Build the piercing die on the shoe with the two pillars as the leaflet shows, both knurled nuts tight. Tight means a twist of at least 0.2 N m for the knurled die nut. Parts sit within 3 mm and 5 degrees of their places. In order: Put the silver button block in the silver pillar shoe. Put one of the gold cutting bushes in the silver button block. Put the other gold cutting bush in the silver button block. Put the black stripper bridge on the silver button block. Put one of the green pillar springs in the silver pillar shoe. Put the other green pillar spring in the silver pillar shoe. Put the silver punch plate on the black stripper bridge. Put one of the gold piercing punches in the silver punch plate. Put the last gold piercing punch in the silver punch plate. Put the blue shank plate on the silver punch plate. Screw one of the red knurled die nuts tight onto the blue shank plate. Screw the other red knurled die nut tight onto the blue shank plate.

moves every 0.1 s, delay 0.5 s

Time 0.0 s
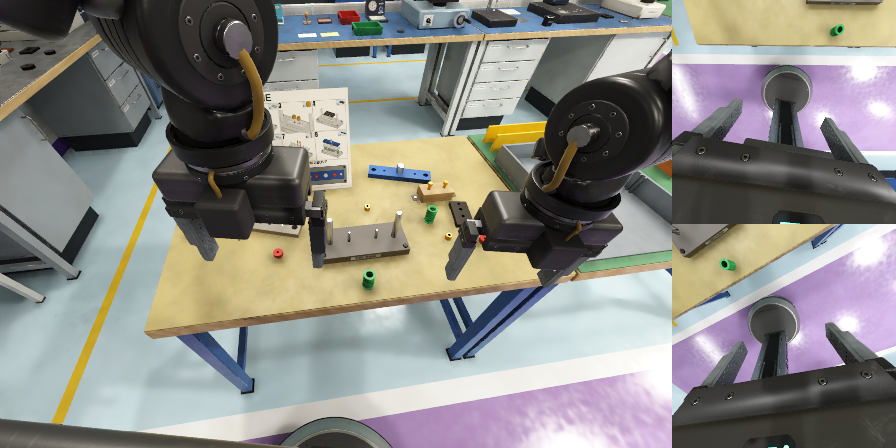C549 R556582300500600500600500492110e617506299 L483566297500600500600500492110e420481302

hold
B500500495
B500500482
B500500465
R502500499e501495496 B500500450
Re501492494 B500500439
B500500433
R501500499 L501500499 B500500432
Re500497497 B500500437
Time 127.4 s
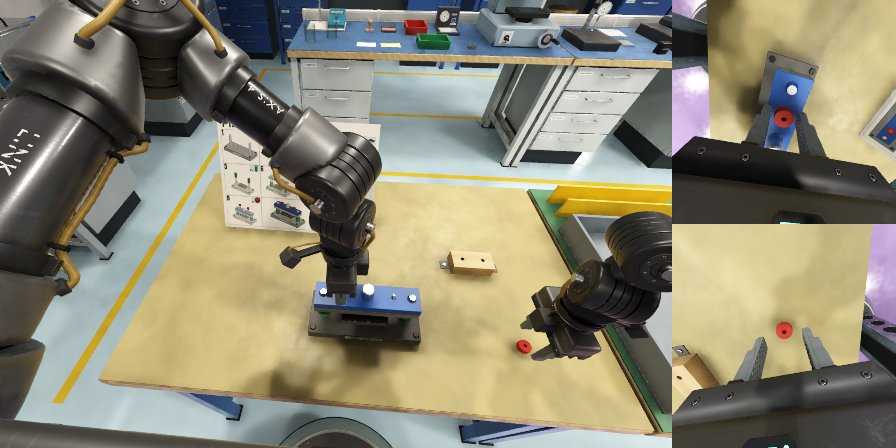C549 R601647301500600501492501400050e650549279 L505628319500600500481500598035e458520329

L500500499500435500500
L500500500500434500500
L500500500500435500500
L500500500500434500500e498507502
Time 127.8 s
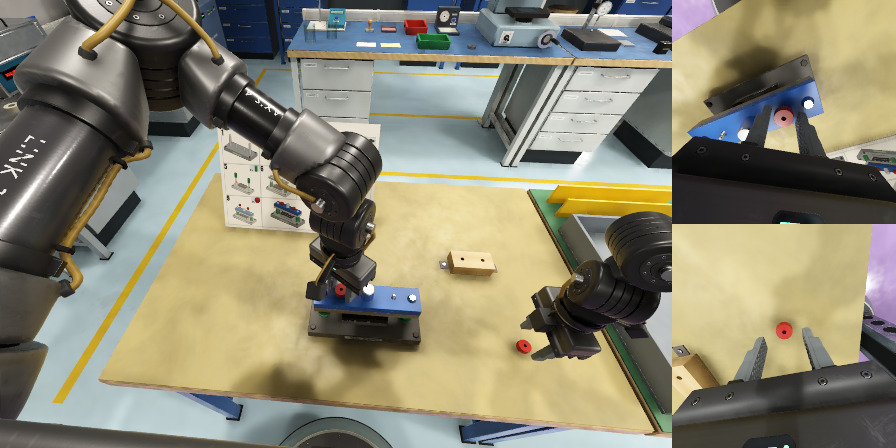C549 R601647301500600501492501400050e650549279 L505628319500600500411500546035e456524331

L500500500500434500500
L500500500500434500500
L500500500500434500500
L500500500500435500500e498507502
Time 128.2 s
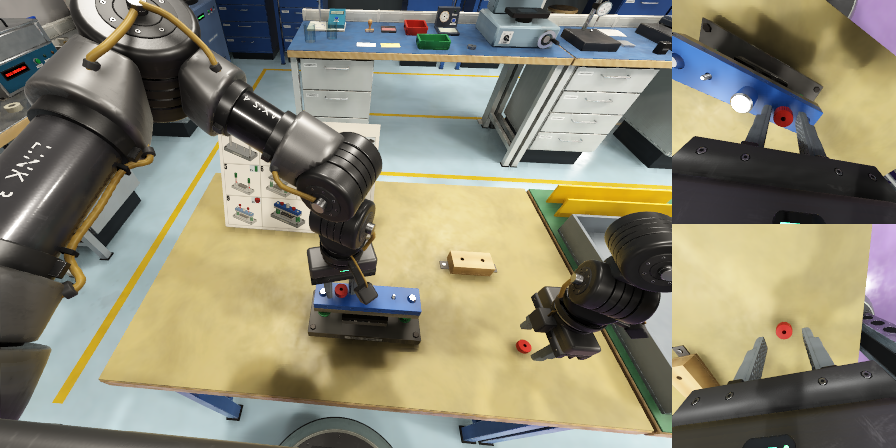C549 R601647301500600501492501400050e650550279 L505628319500600500408500461035e454528333

L500500500500435500500
L500500500500438500465
L500500499500459500500
L500500499500482500500
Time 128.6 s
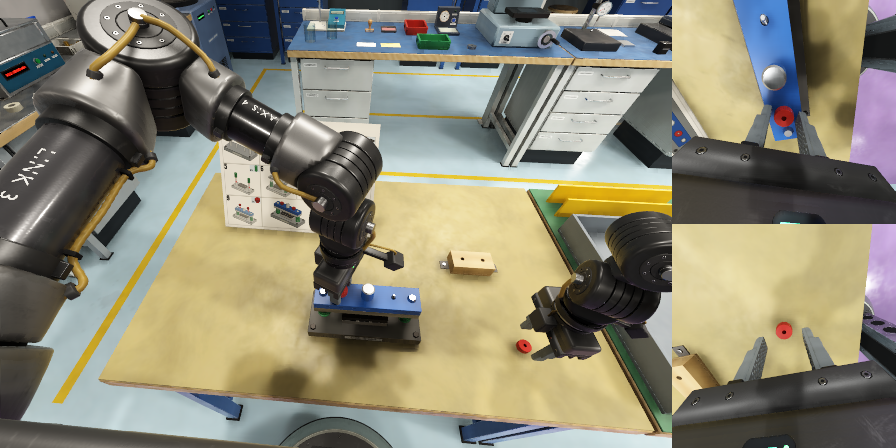C549 R601647301500600501492501400050e650549279 L505628319500600500473500404035e453531334

L499500500
L499500500500504500500
L499500500500523500500
L499500500500545500500e502492498
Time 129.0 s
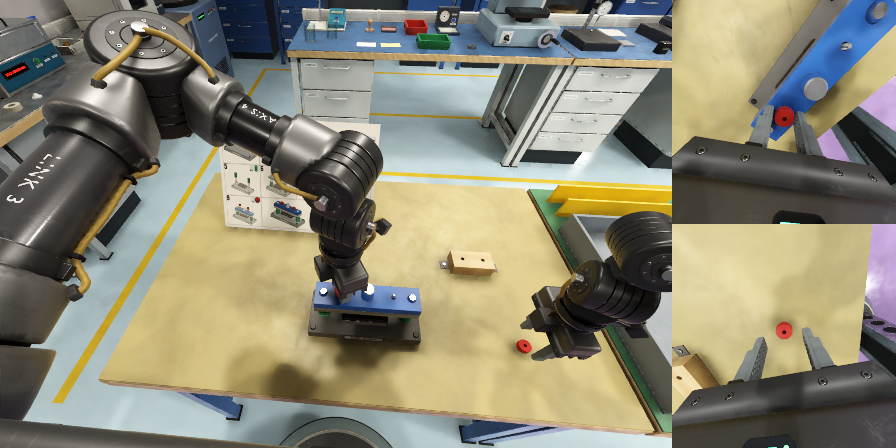C549 R601647301500600501492501400050e650549279 L505628319500600500548500412025e452534334

L500500500500558500500
L500500500500561500500
L500500500500561500500e504491497
L499500500500561500500
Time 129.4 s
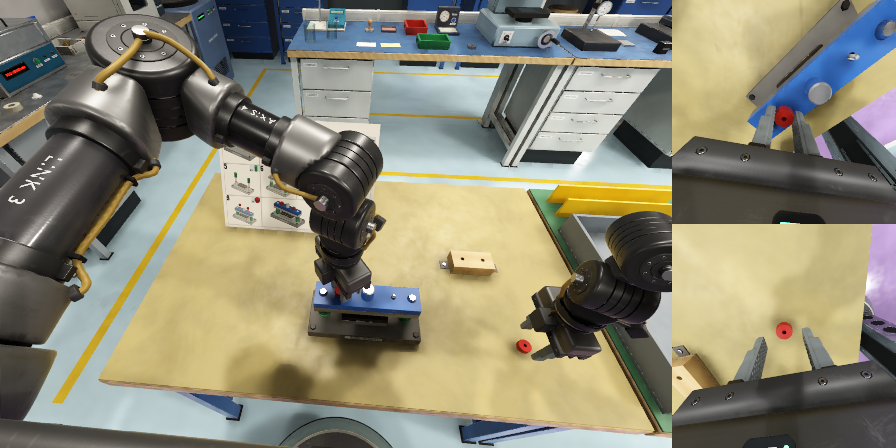C549 R601647301500600501492501400050e650549279 L505628319500600500542500409025e452534334

L499500500500561500500
L499500500500561500500
L499500500500561500500e506490496
L499500500500561500500
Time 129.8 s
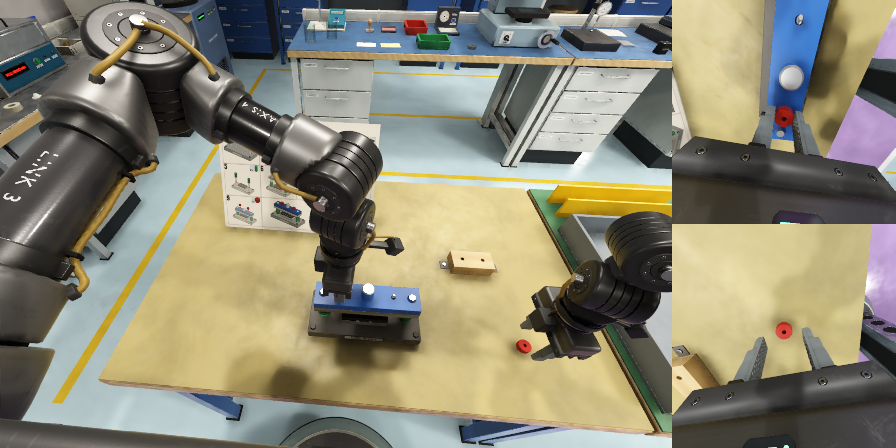C549 R601647301500600501492501400050e650549279 L505628319500600500464500407025e453530333

L499500500500561500500
L499500500500561500500
L499500500500561500500e507491495
L499500500500561500500
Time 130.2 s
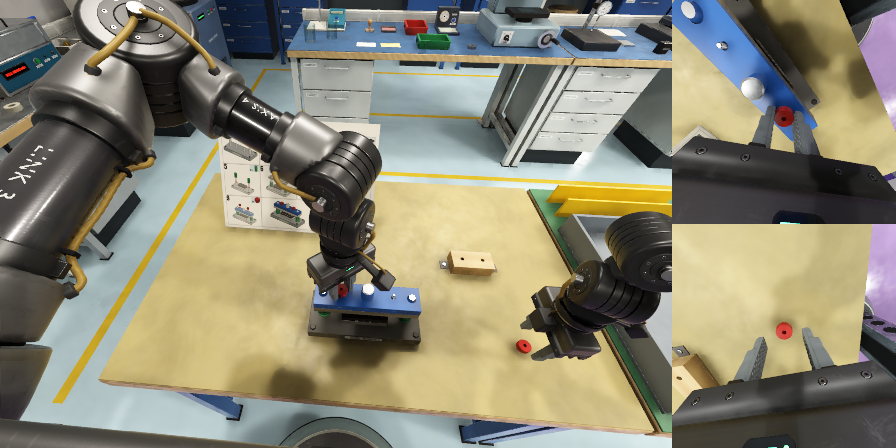C549 R601647301500600501492501400050e650550279 L505628319500600500407500463025e454527332

L499500500500561500500
L499500500500560500500
L499500500500560500500e505492496
L499500500500560500500
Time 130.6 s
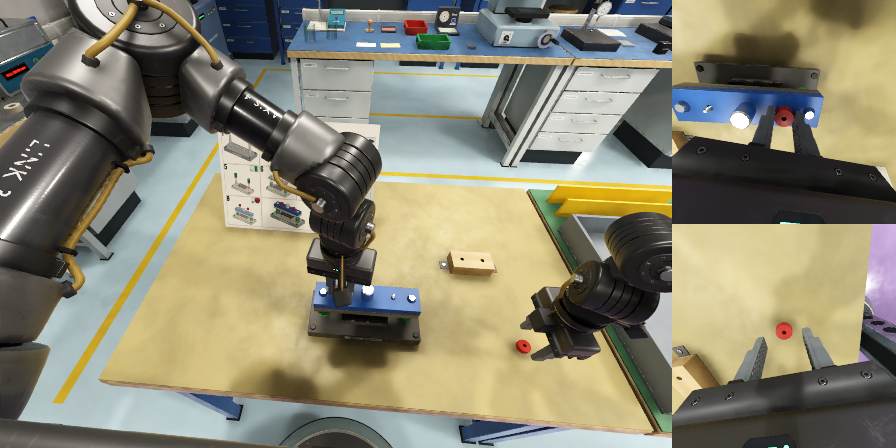C549 R601648301500600501492501400050e650550279 L505628319500600500410500544025e456524331

L499500500500556500500
L499500500500551500500e505492496
L499500500500549500500
L499500500500548500500
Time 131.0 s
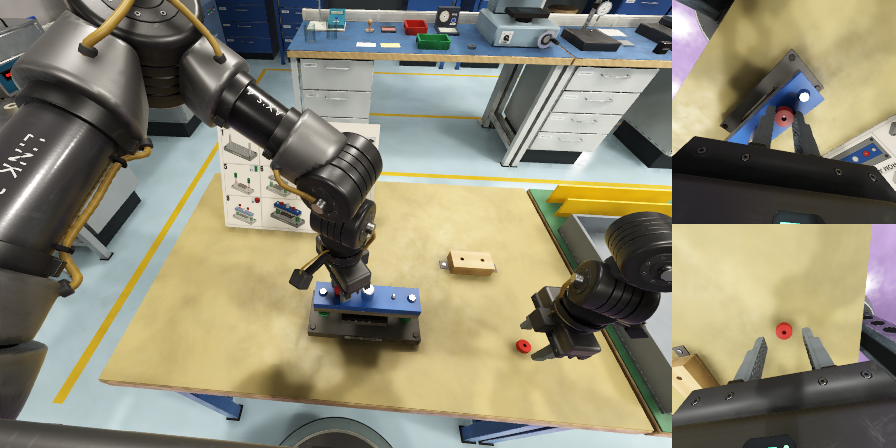C549 R601647301500600501492501400050e650550279 L505628319500600500471500596025e457521330

L500500500500547500500
L500500500500548500500e505493495
L500500499500548500500
L500500499500549500500
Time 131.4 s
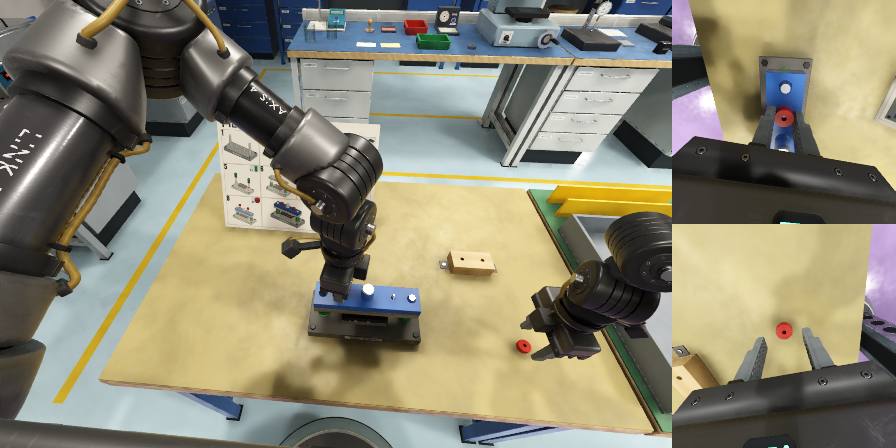C549 R601648301500600501492501400050e650550279 L505628319500600500541500591025e459518328

L500500499499548500500
L499500500499544500500e505493496
L499500500500530500500
hold
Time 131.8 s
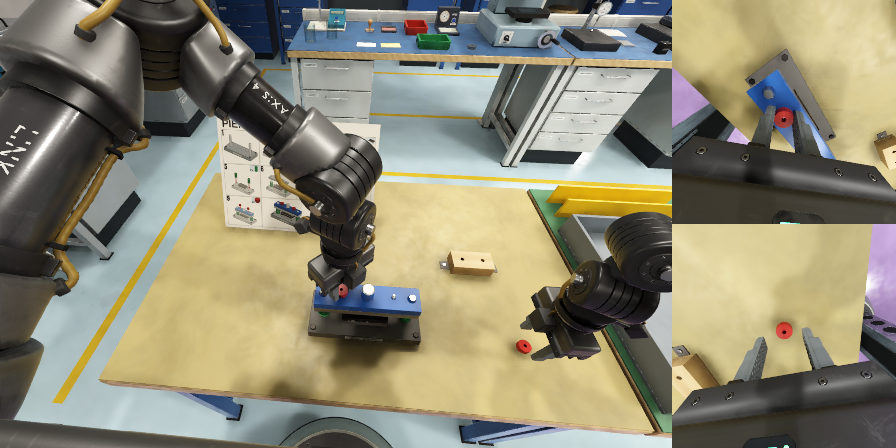C549 R601647301500600501492501400050e650549279 L505628319500600501587500549026e461515326

L499500499500503501500
hold
hold
L499500500500508500500
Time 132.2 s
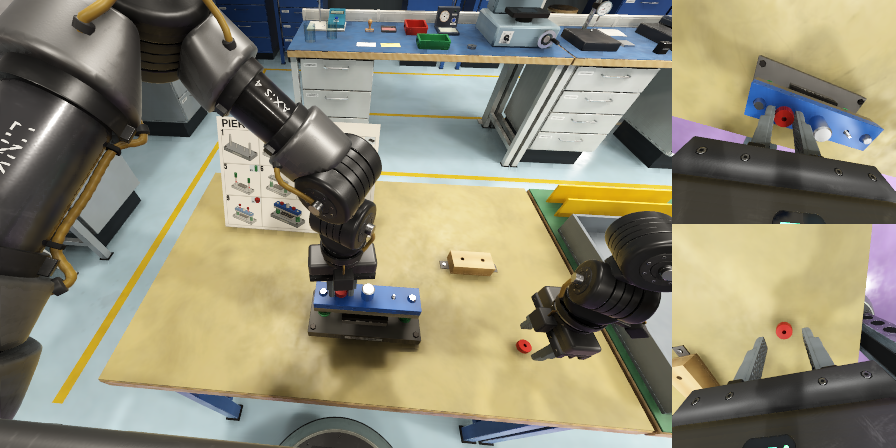C549 R601647301500600501492501400050e650550279 L505628319500600500600500495025e462513325

L499500500500515500500
L499500500500513500500
hold
hold
hold
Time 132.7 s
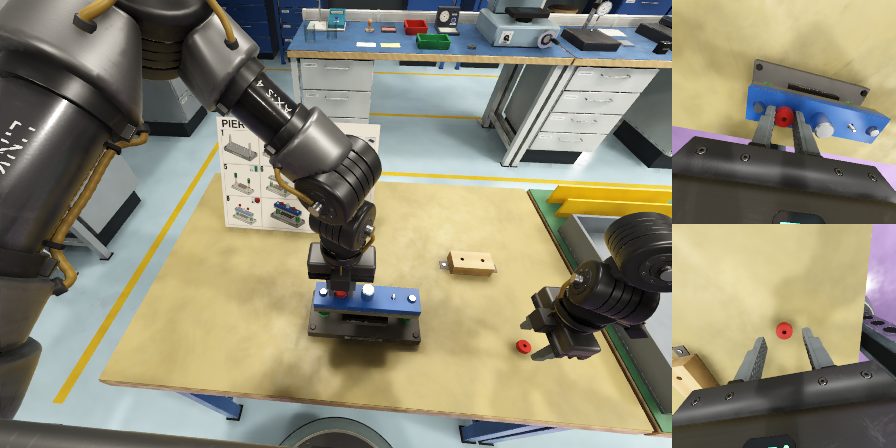C549 R601648301500600501492501400050e650550279 L505628319500600500600500492025e463513325

L499500500500500500510
hold
hold
hold
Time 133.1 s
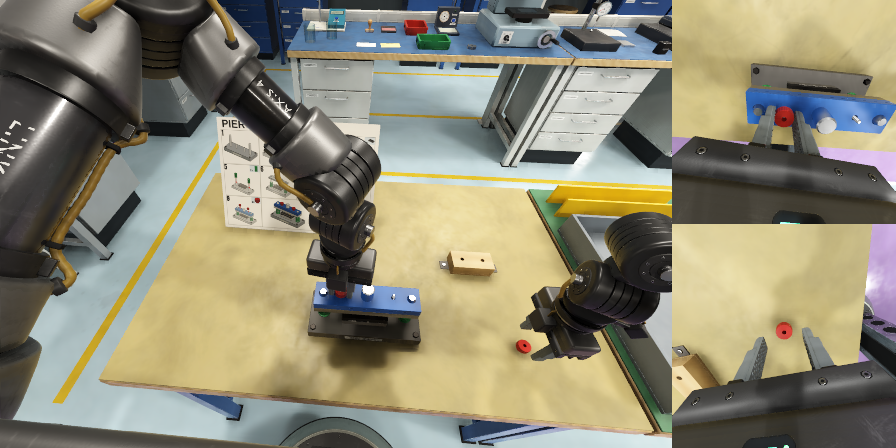C549 R601648301500600501492501400050e650550279 L505628319500600500598500479024e463513325

hold
hold
L500500500500488500500
L500500500500467500500
L500500500500449500500
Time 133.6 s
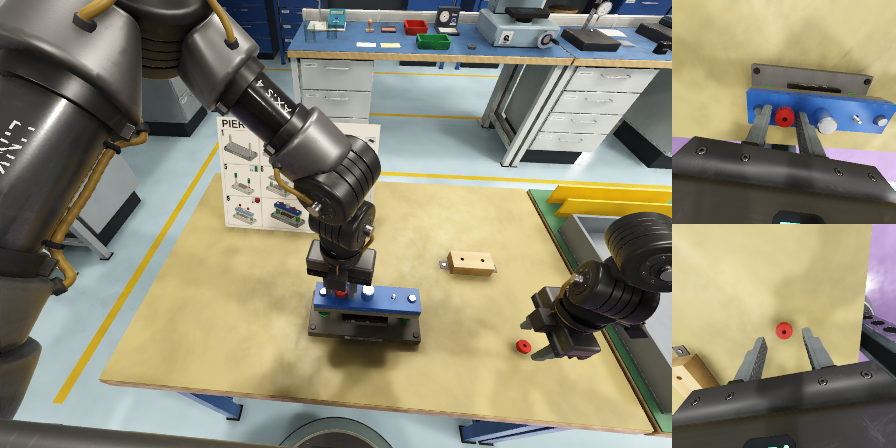C549 R601647301500600501492501400050e650550279 L505628319500600500598500479035e463513325

L500500500500441500500
L500500500500440500500e496506503
L500499500500440500500
L500499499500440500500
L500500499500440500500
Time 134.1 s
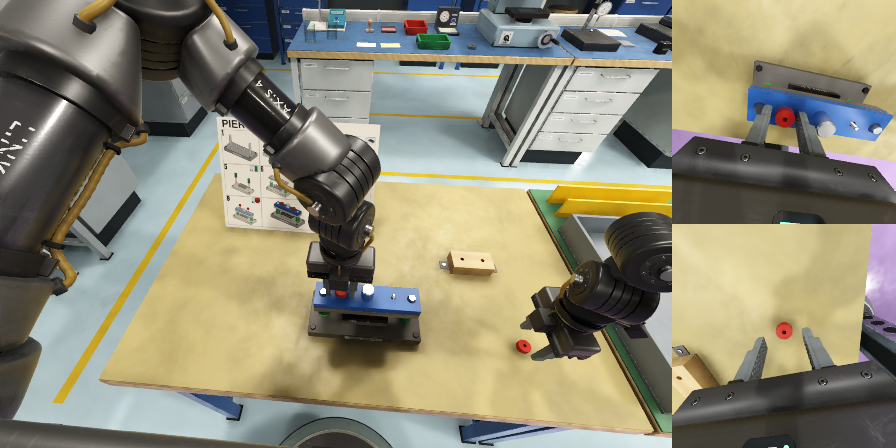C549 R601648301500600501492501400050e650550279 L505628319500600500600500506035e461515326

L500501500500440500500
L500500500500440500500e496507504
L500500500500452500500
L500500500500475500500
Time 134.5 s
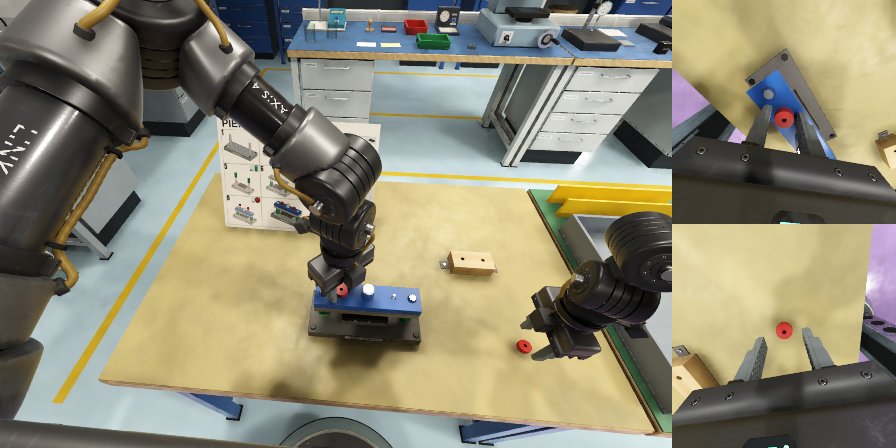C549 R601647301500600501492501400050e650549279 L505628319500600500564500577035e459517328

L500500500500492500500
hold
L500500500500500500465
hold
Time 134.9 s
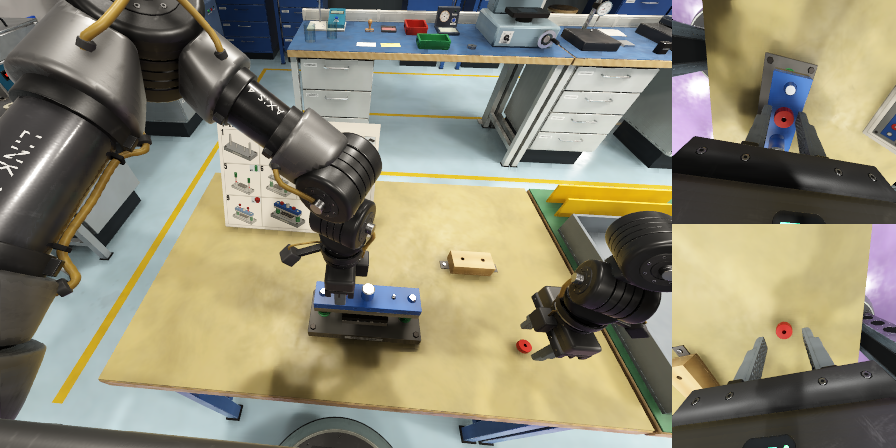C549 R601647301500600501492501400050e650549279 L505628319500600500489500599035e458520329

hold
L499500500
L499500500500503500500
L499500500500509500500
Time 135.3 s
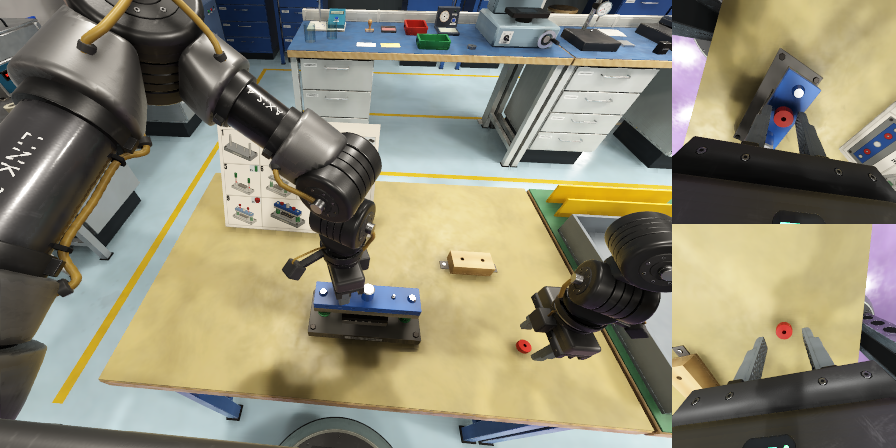C549 R601647301500600501492501400050e650550279 L505628319500600500475500597035e457521330

L499500500500520500500
L499500500500534500500
L500500500500543500500e505492496
L500500500500547500500
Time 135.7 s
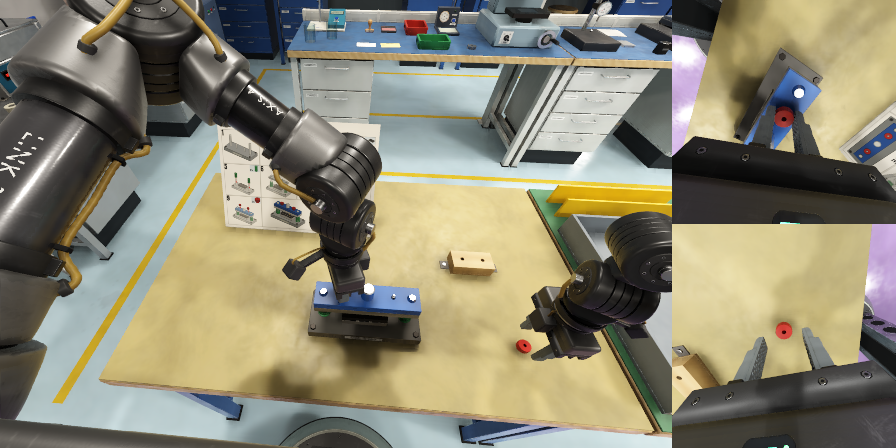C549 R601647301500600501492501400050e650550279 L505628319500600500475500597024e457521330

L500500500500548500500
L500500499500548500500
L500500499500548500500
L500500500500547500500e506492495
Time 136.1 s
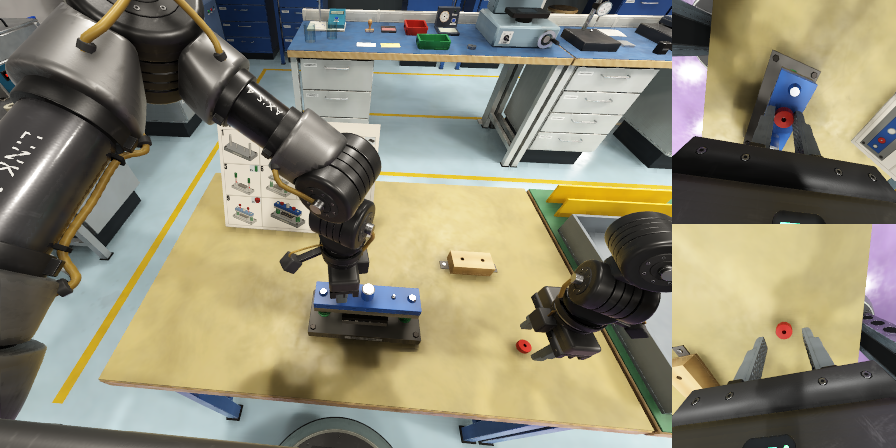C549 R601647301500600501492501400050e650549279 L505628319500600500507500600026e458519329

L500499499500548500500
L500499499500549500500
L499499499500539500500
L499499500500520500500
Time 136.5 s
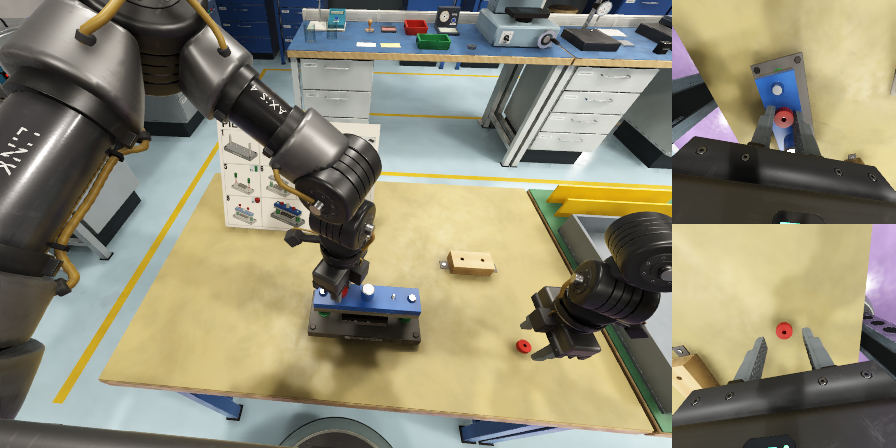C549 R601647301500600501492501400050e650550279 L505628319500600500565500576026e460517328

hold
hold
hold
R499508500 L499500500500501500513
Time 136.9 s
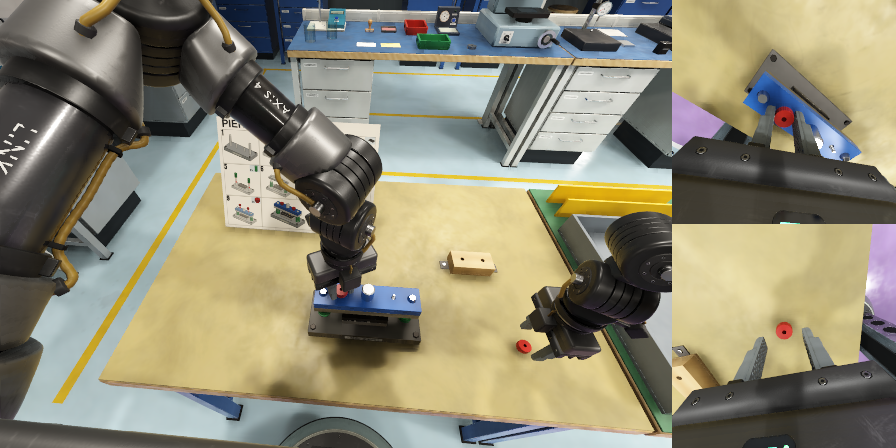C549 R601647301500600501492501400050e650550279 L505628319500600500597500522025e462514326

R499516500
R499521500
R500519500499500500460
R500512500500500500460
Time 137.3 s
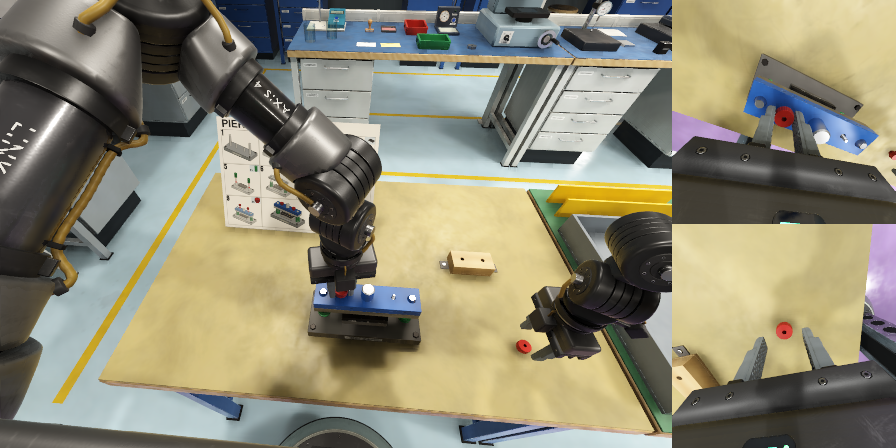C549 R601647301500600501492501400050e650549279 L505628319500600500599500513025e462514326

R501504500500500500460
R500500499500500500462
hold
hold
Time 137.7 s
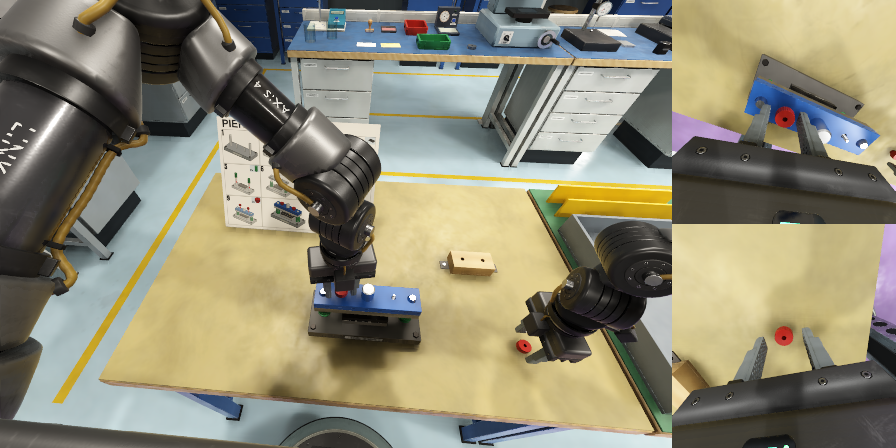C549 R601654301500600500492500400050e649554281 L505628319500600500599500512038e462514326

L500498500
L500489500
L498478502
L489471511500497500500
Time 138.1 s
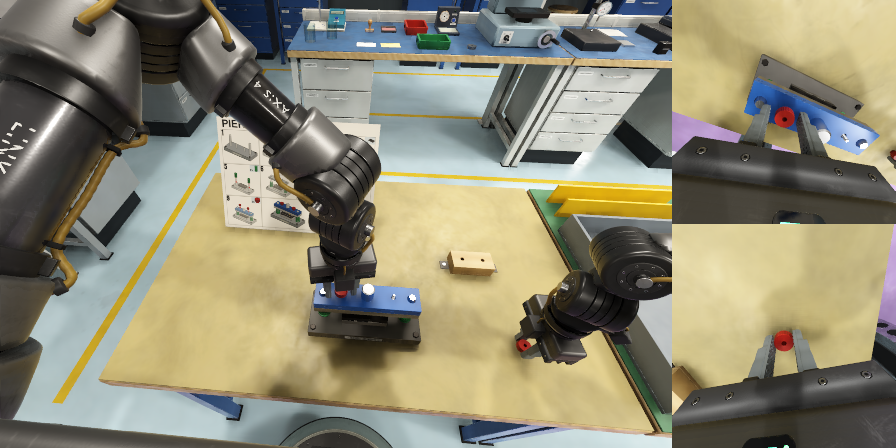C549 R601655301500600500492500400025e649555281 L505628319500600500599500512038e462514326

L479471524500493500500
L468474536500490500500e462481496
R499498501 L462478542500489500500
R499492501 L462481542500489500500
R500484500 L466483537500490500500
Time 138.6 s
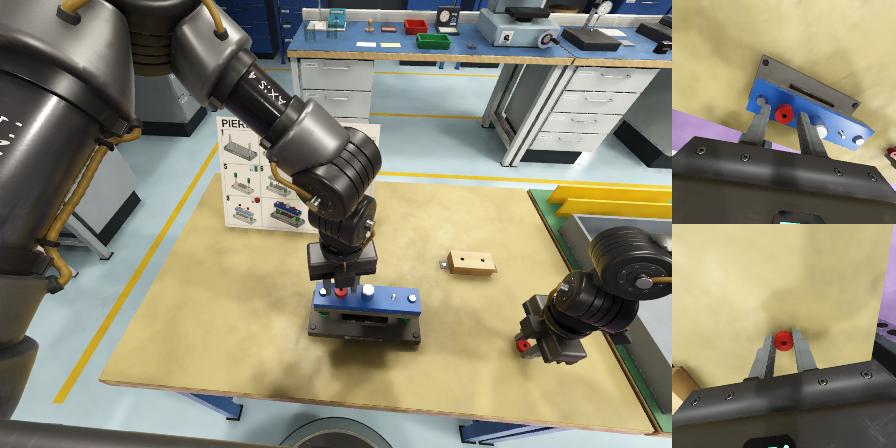C549 R601656301500600500492500400025e649555281 L505623319500600500599500512038e458509324

R500477500 L474487529500492501500
R500474500 L482491520500494501500
R500477500 L491495511
R501482500
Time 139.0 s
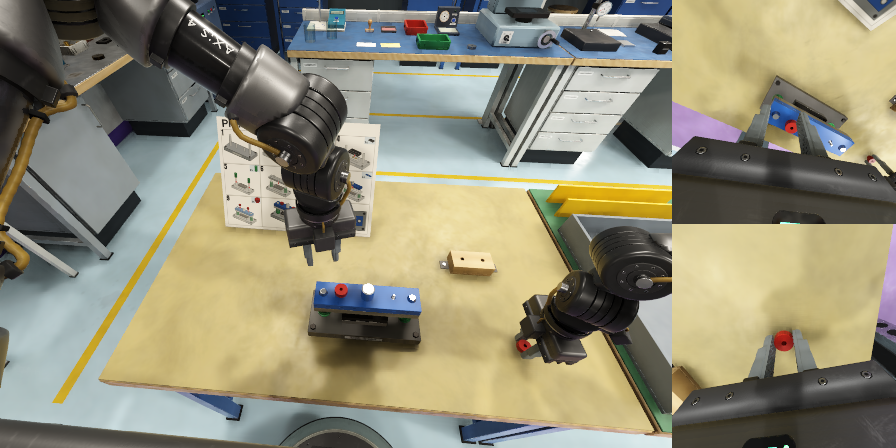C549 R601655301500600500492500400025e649554281 L492613333500600500597500525038e442503323

R500490500 L500499501500500500500
hold
L500500499
hold
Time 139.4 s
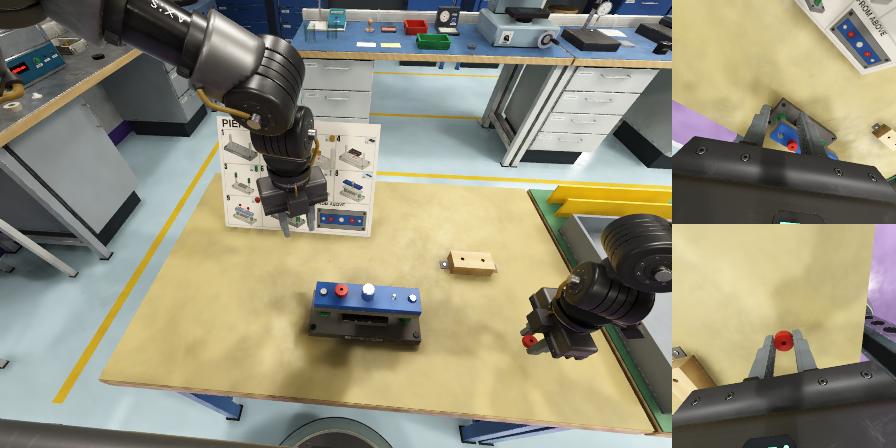C549 R601646301500600500492500400025e651549279 L483608344500600500594500535038e436502323

hold
R491496501500495500500 L500500500
R480492504500489500500
R467486507500481500500e476488534
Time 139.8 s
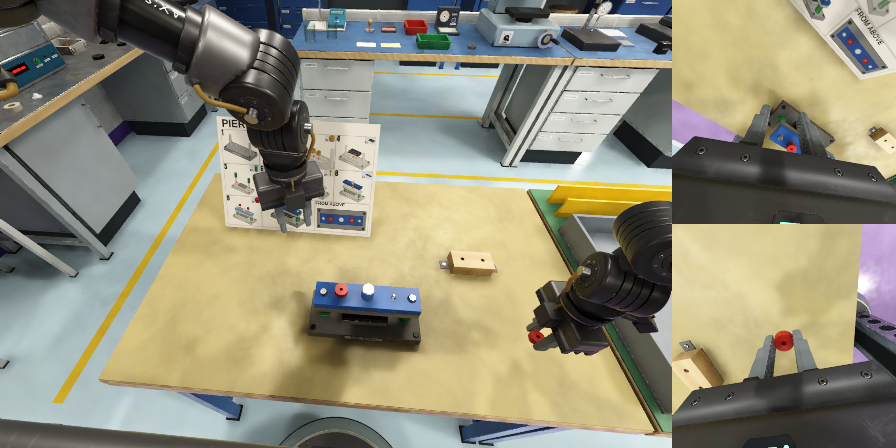C549 R601643301500600500492500400025e651547279 L483608344500600500594500535038e435502322

R457483510500475500500e467483543
R448479512500469500500
R444478513500466500500
R442477512500465500500
R442477512500466500500e444477540
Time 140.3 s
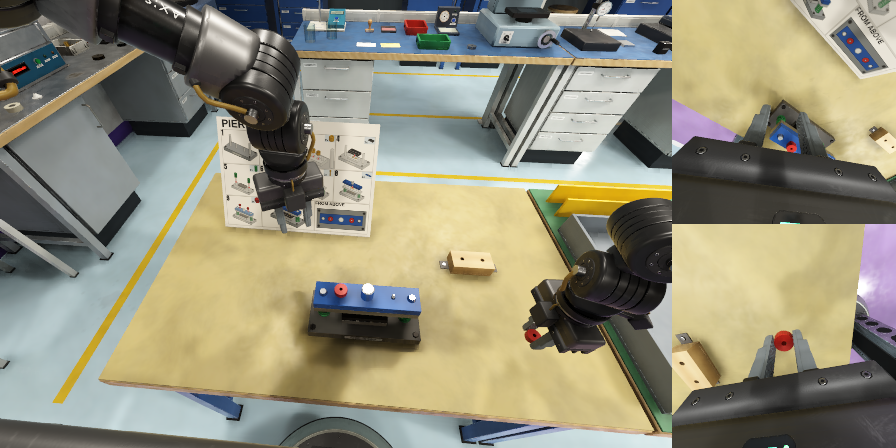C549 R596641302500600500502500400025e646545286 L482608344500600500594500535038e435502323

R442477512500466500500
R442477513500466500500
R442476513500465500500
R443477512500466501500
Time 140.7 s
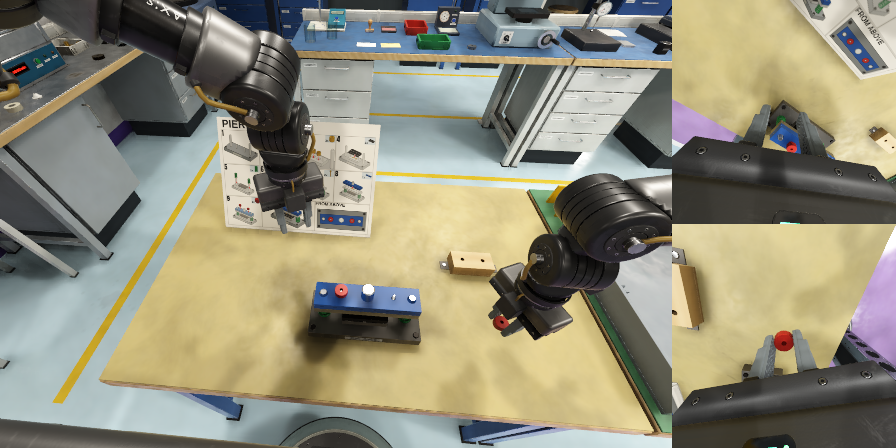C549 R576633306500600500543500410025e628538304 L483608344500600500594500535038e436502323

R447480511500468501500e451483513
R454486510500472500500e456487510
R469499507500481500500e468495507
R483511503500490500500e480506506
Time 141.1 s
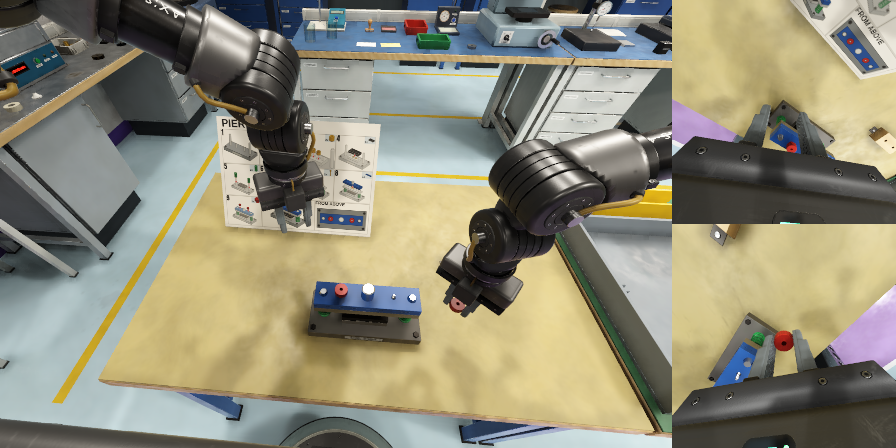C549 R554624311501600500579500439025e605529316 L483608344500600500594500535038e436502322

R494511502500496501500e493509504
R499506501
hold
R500500499
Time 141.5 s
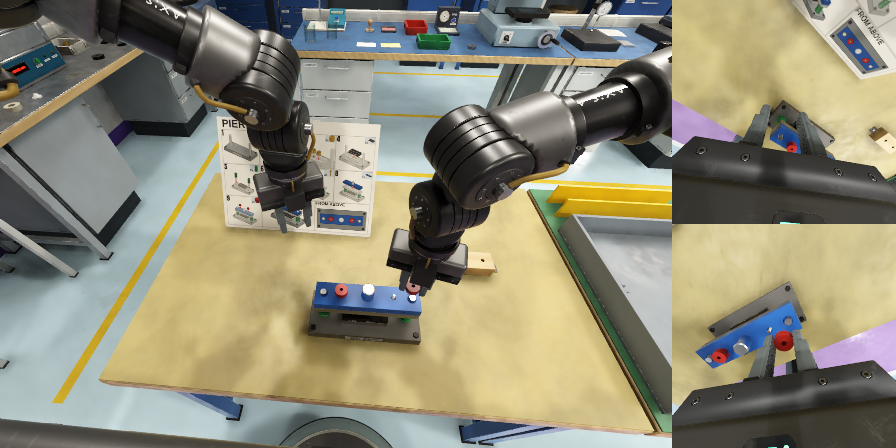C549 R534617316501600501597499476025e588524321 L483608344500600500594500535038e436502323

hold
hold
hold
hold
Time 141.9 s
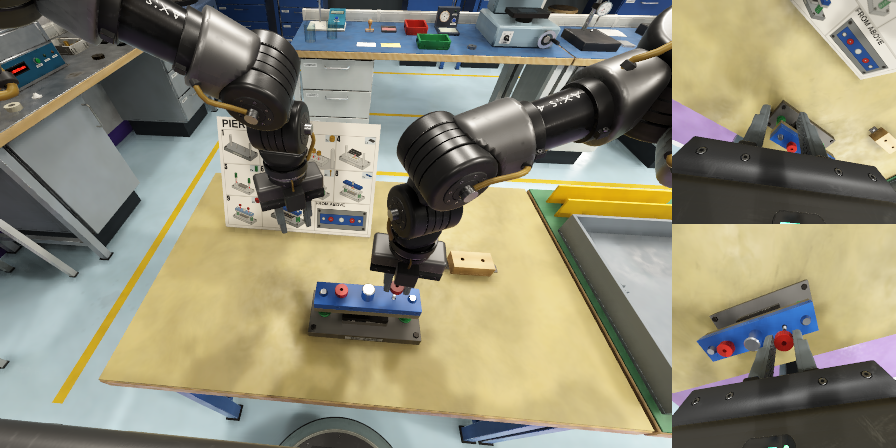C549 R531621316500600500598500482025e586527322 L483608344500600500594500535038e435502322

R501507500
R500514500
R500518500
R500515501
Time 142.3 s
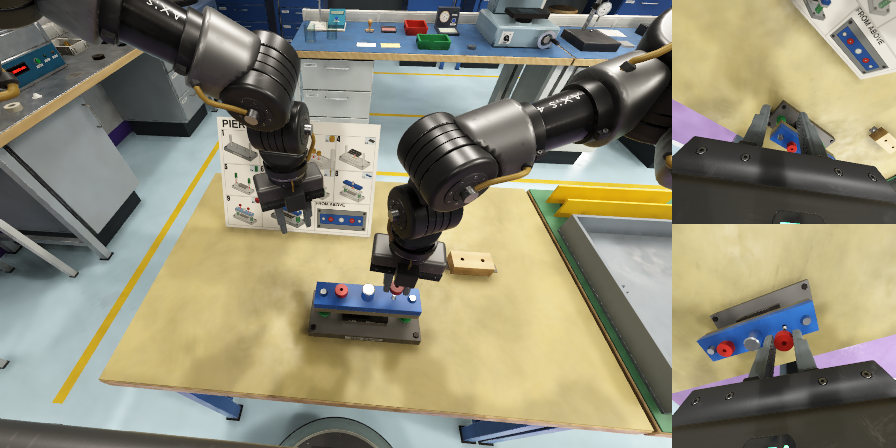C549 R531621316500600500598500482025e586527322 L483608344500600500594500535038e436502323

R501510500
hold
hold
hold
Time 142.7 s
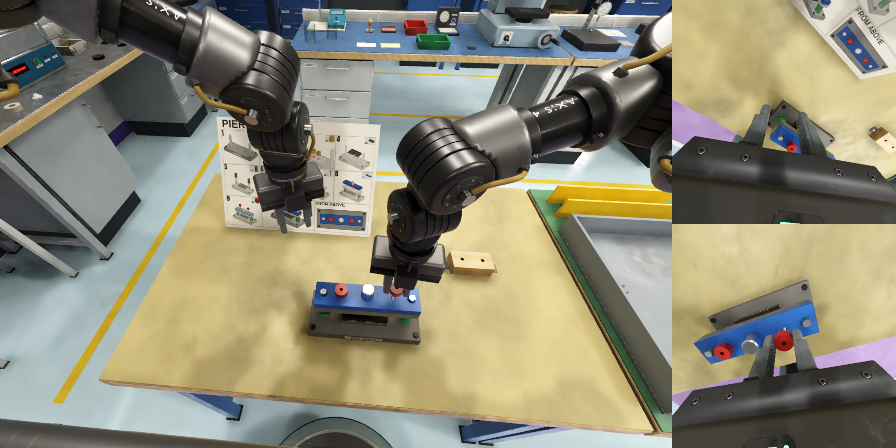C549 R531624316500600500598500482025e586531323 L483608344500600500594500535038e435502323

hold
R500501500500525500500
R500501500500550500500
R499501500500564500500
